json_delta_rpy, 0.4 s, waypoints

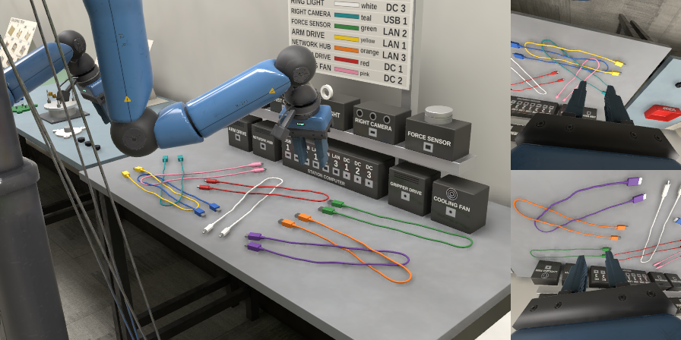R 368 -391 212, 33 9 -94, -28 96 -1, 34. L 300 231 207, 35 -6 -94, 13 99 -1, 34. Base. Camera -542 -1089 654, 67 64 -38, 67 -74 -5

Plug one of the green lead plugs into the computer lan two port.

{"right": {"position": {"x": 4.5, "y": -7.2, "z": -5.1}, "rotation": {"roll": 0.4, "pitch": 0.2, "yaw": 0.0}}, "left": {"position": {"x": 4.5, "y": -7.5, "z": 0.5}, "rotation": {"roll": 0.5, "pitch": 0.3, "yaw": 0.0}}, "base": {"forward": 42.5, "left": -82.6, "turn_left": -5.6}}
